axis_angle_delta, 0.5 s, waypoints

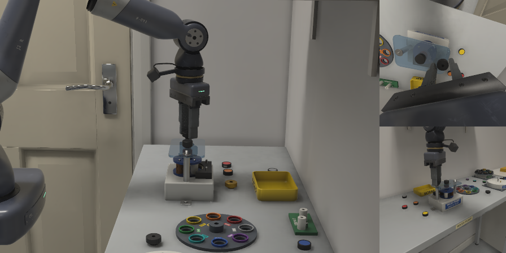R 518 114 978, -1 0 -100, -47 88 0, 33. Camera 499 -1178 1340, 2 96 -26, 100 -1 1

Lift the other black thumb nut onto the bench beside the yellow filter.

position: 0.0 0.0 -0.1; rotation: 0.00 0.00 1.00 42.9; gripper: 2.4
